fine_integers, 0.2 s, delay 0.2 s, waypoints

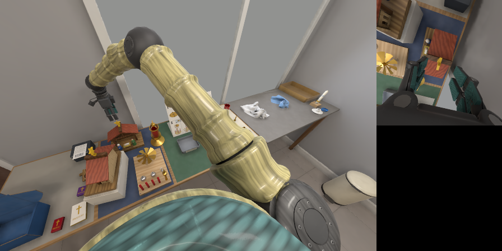R 926 73 270, 0 1 -100, 99 -10 0, 61. Base. Camera 120 -41 825, 60 -35 -72, -50 -86 0
92588,7302,27036,-23276,-21014,-77,6148,0,0,0

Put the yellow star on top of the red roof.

92588,7302,31836,-23224,-21094,-33,11200,4,3,3
